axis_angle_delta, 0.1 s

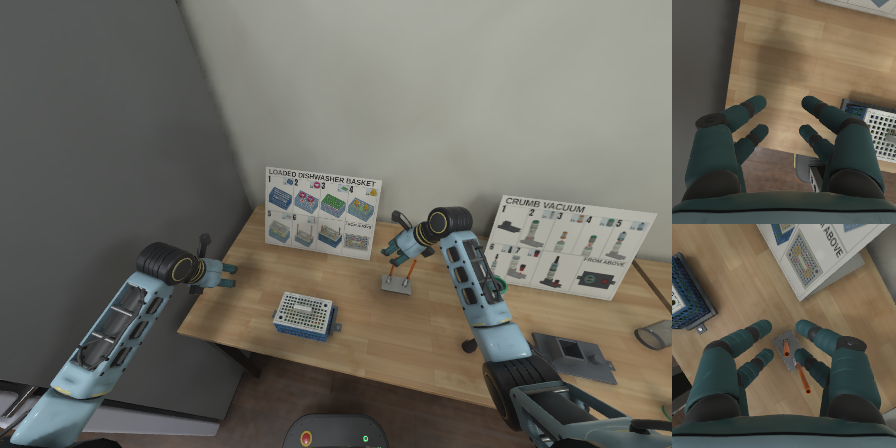R 542 -167 366, 29 35 -89, 76 -65 -1, 24, tips 19 -20 131, 19 20 131, -19 20 131, -19 -20 131. L 460 316 355, 39 0 -92, 0 -100 0, 36, tips 19 26 131, 19 -26 131, -19 -26 131, -19 26 131. Base. Head 0 47. Camera 133 1 926, 68 0 -73, 0 -100 0

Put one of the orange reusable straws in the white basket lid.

right position: 0.2 -0.3 -2.0; rotation: -0.09 -0.98 -0.16 0.5; gripper: 2.4; thumb: 0.0 0.0 0.0; index: 0.0 0.1 0.0; middle: 0.0 0.1 0.0; ring: 0.0 0.0 0.0
left position: 0.0 0.0 0.0; gripper: 3.6; thumb: 0.0 0.0 0.0; index: 0.0 0.0 0.0; middle: 0.0 0.0 0.0; ring: 0.0 0.0 0.0
base: 0.0 0.0 0.0
head: 0.1 0.0
